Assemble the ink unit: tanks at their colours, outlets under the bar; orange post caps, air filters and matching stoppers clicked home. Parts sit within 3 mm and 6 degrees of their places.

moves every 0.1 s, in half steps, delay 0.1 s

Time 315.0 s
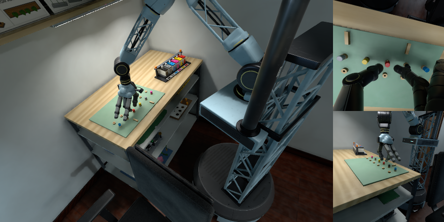C545 R428682451498600494460494409027t500474676i530622659m500524678r470624657e510532470

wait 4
R500508502
R500518502t500501500i500502498m500498500
R500524502t500505500m500495500
R500522500t500508500m500491500
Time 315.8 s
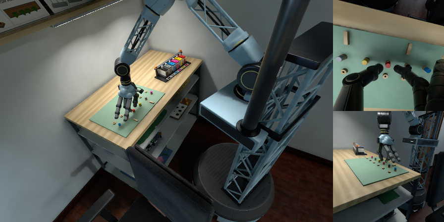C545 R428684451498600494460494409027t500474676i530622659m500524678r470624657e509533470

R502514500t500501500m500499500
Rt500503499i500502498m500494498r500498502
Rt500501500i500503497m500498500r500501500
Rt500504500m500496500
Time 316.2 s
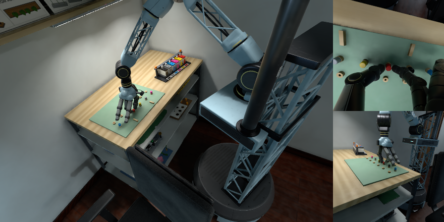C545 R428687451498600494460494409017t500478676i530621660m500519678r470624657e508534471

Ri500504496m500497501
R500494500t500504500m500501500
R500484500t500501499i500504497m500496498r500499500
R503468505t500504498i500501499m500490496r500497503
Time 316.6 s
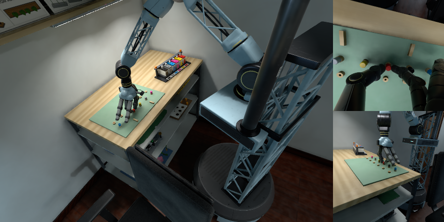C545 R428687451498600494460494409013t500481676i530620661m500517679r470624657e508534470

R513446519t500506497i500496503m500485494r500493506
R525440539t500507497i500492506m500487495r500492506
R543456567t500508497i500492506r500491507
R556478585i500492506r500492506
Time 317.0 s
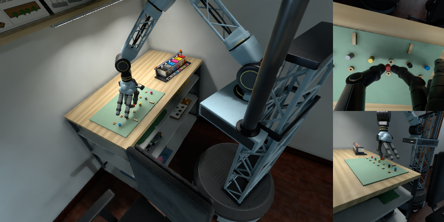C545 R430677455497600495460494409011t500481675i530618663m500515677r470618663e515528471

R561488592i500492505r500492505
R561488592i500492505r500495503
R561490590i500492505r500496502
R561490592i500492505r500494503
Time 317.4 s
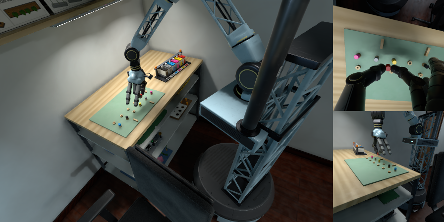C545 R443673473497600494460493409011t500481675i530608670m500515677r470607670e528524479

R561490592i500492504
R561490592r500493504
R561492592r500494503e558498537
R559492592i500496502
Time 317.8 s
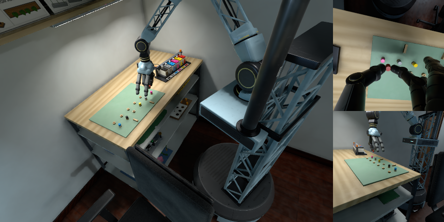C545 R455671493497600494460493409011t500481675i530599675m500515677r470602673e540522486

R561490592
R561490590r500497501
R561490590
R561490592
